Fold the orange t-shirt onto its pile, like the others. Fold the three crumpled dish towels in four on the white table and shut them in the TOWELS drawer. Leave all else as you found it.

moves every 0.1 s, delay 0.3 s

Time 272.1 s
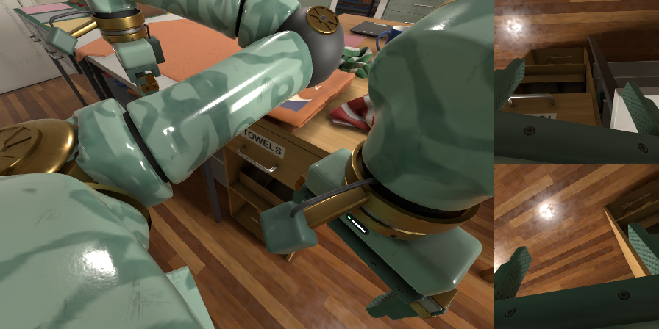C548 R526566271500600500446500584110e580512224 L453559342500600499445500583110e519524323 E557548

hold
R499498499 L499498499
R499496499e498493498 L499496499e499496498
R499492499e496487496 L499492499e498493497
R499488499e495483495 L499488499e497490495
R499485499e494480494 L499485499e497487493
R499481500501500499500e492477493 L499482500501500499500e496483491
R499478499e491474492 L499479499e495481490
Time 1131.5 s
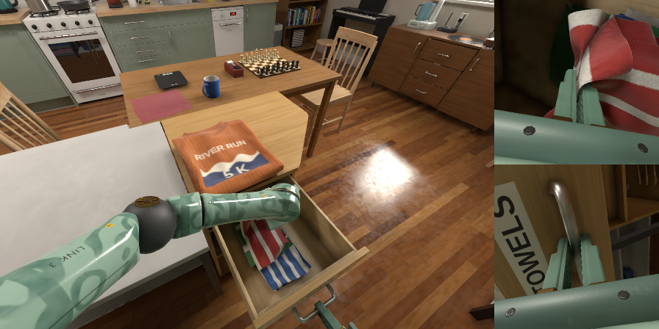C546 R547663276459536584517593468012e619591231 L513652338482591538541542419003e457580293 E500546

L505478491
L505476491
L505477491
L505477490
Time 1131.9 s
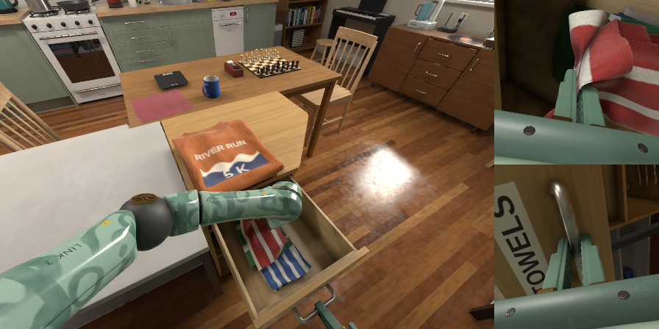C546 R547663276459536584517593468012e619591231 L513648336482591538541542419003e456579294 E500546

L505477489
L505476488
L506475488
L507476488
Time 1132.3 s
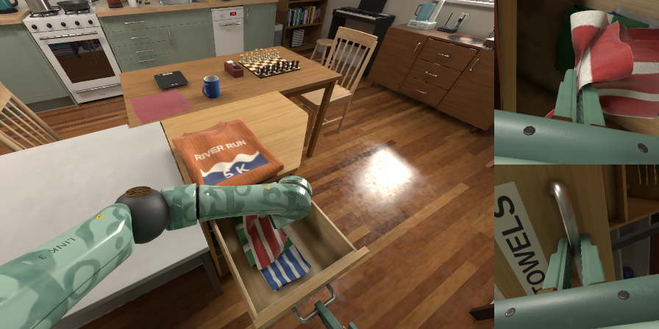C546 R547663276459536584517593468012e619591231 L515638332482591538541542419003e455576296 E500546

L507477488
L507481486
L508484485
L509487483500501501500
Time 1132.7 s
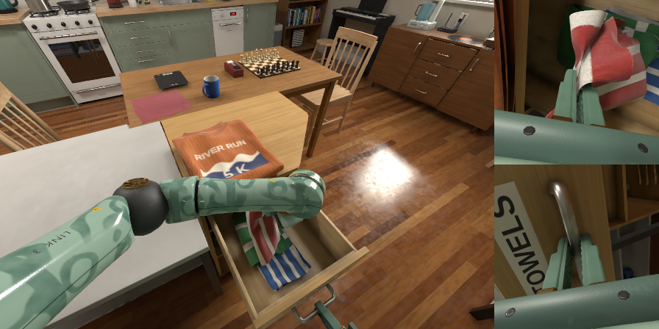C546 R547663276459536584517593468012e619591231 L518628327482591538541542419003e455572298 E500546

L510489481499503501500
L511491479498504501500
L512492477498504502500
L512494477499504502500e514497497
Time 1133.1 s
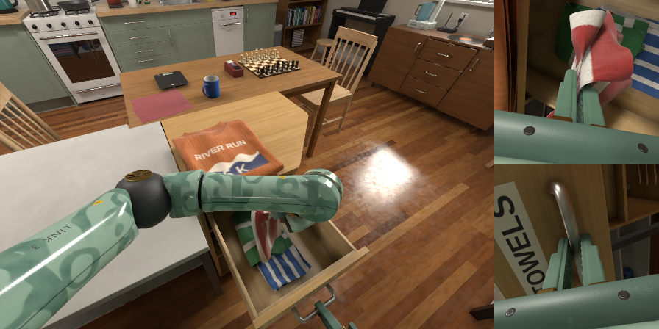C546 R547663276459536584517593468012e619591231 L521620321482590538540543419003e458569299 E500546

L513496477499504502500
L512500477498504502500
L512502478498505502500
L511505478499505502500
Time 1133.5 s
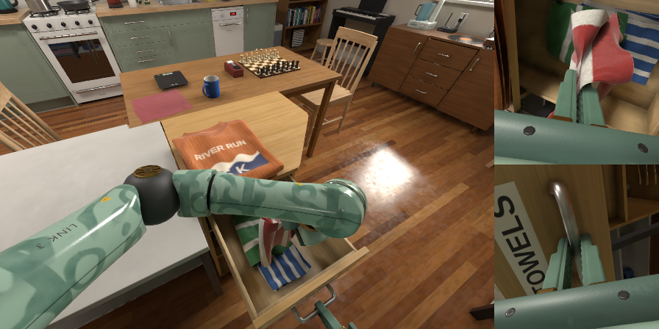C546 R547663276459536584517593468012e619591231 L526617312482591538534542416003e463566298 E500546

L511507479499505502500
L509507483499504501500
L506506488499503501500
L502503494
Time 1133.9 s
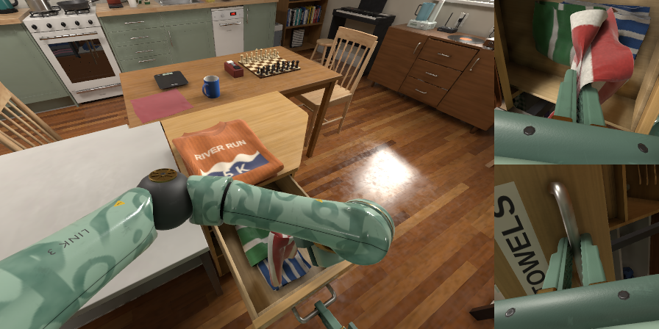C546 R547663276459536584517593468012e619591231 L531618302482591537527541413003e469566296 E500546

L501501498500501500500
hold
hold
hold
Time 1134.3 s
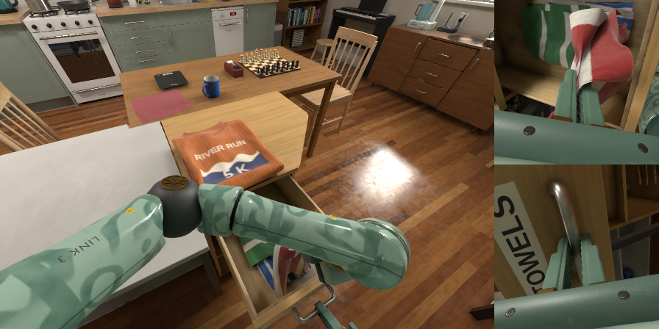C546 R547663276459536584517593468012e619591231 L533620297482591537523540411003e472567294 E500546

hold
hold
hold
hold
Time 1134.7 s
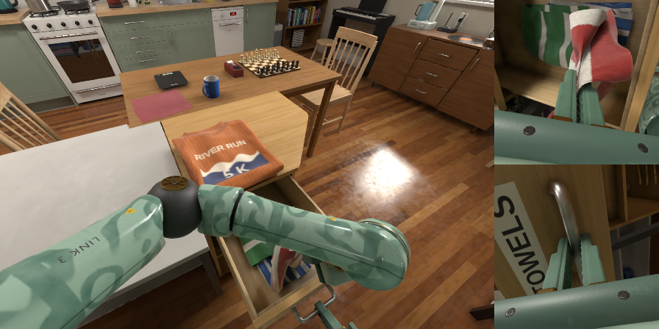C546 R547663276459536584517593468012e619591231 L533620297483591537522540411003e472567294 E500546

hold
hold
hold
hold
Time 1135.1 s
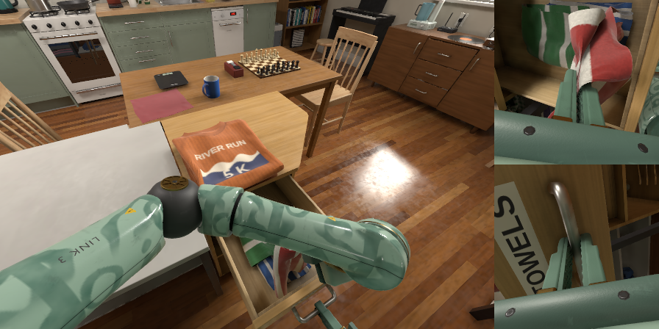C546 R547663276459536584517593468012e619591231 L533620297483591537522540411003e472567294 E500546

hold
hold
hold
hold
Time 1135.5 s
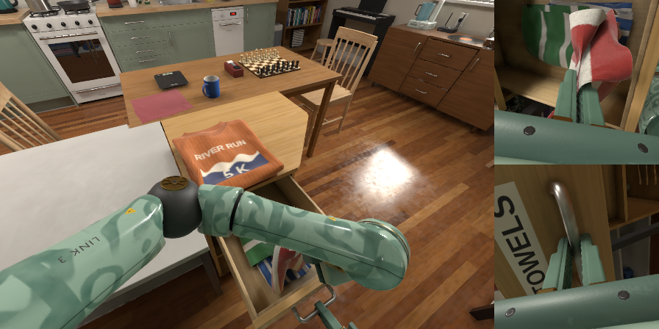C546 R547663276459536584517593468012e619591231 L533620297483591537522540411003e472567294 E500546

hold
hold
hold
hold
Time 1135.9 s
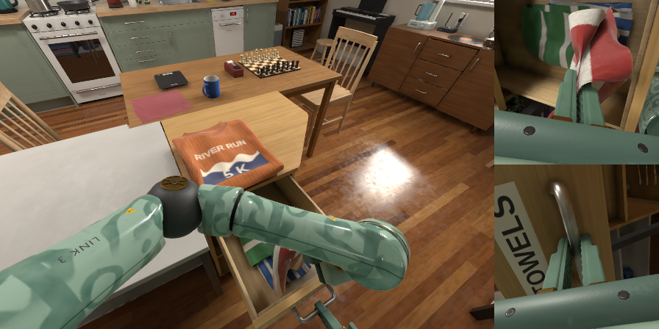C546 R547663276459536584517593468012e619591231 L533620297483591537522540411003e472567294 E500546

hold
hold
hold
hold
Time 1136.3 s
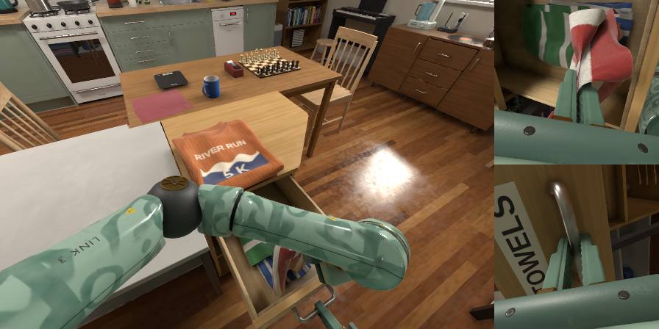C546 R547663276459536584517593468012e619591231 L533620297483591537522540411003e472567294 E500546

hold
hold
hold
hold
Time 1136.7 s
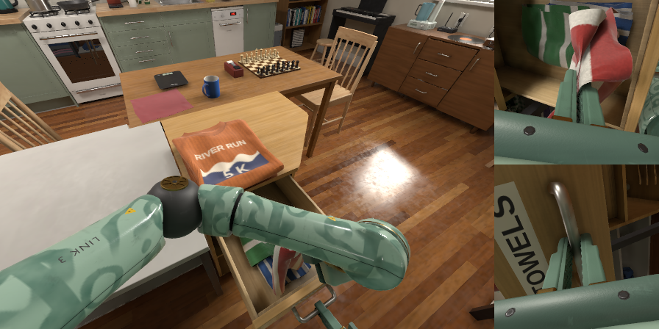C546 R547663276459536584517593468012e619591231 L533620297483591537522540411003e472567294 E500546

hold
hold
hold
hold
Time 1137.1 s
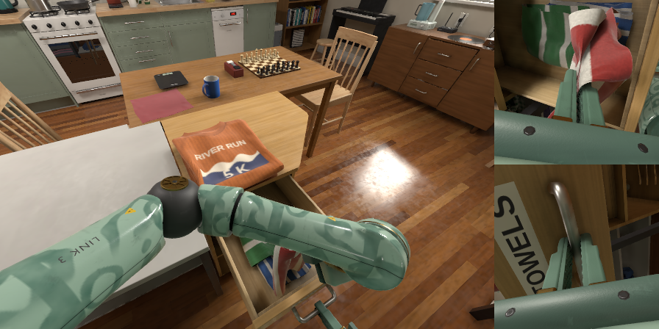C546 R547663276459536584517593468012e619591231 L533620297483591537522540411003e472567294 E500546

hold
hold
hold
hold
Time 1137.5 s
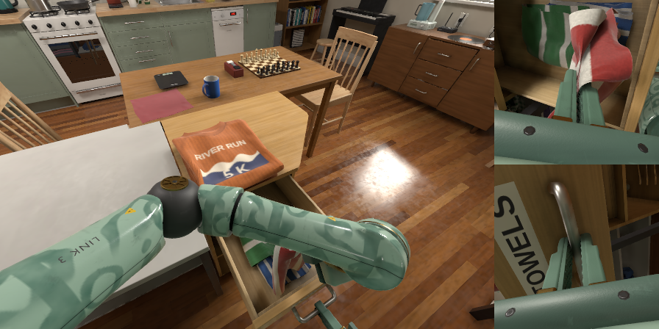C546 R547663276459536584517593468012e619591231 L533620297483591537522540411003e472567294 E500546

L499504500
L499508500
L499511500501501501500
L499513501
L498513503
